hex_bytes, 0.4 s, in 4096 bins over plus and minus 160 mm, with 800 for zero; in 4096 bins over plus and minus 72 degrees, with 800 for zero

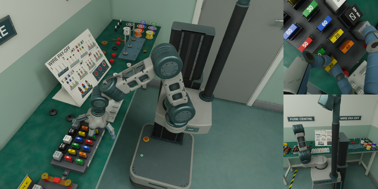R -190 805 568, -21 97 10, 25 -4 97, 6, tips 0 -12 156, 97 0 156, 0 13 157, -97 0 156. Base. Camera 869, 3 70 71, 100 -5 0

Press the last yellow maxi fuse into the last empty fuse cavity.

71094C54A800800800D1B80074F8188C280079980089B80A73E800799800800800
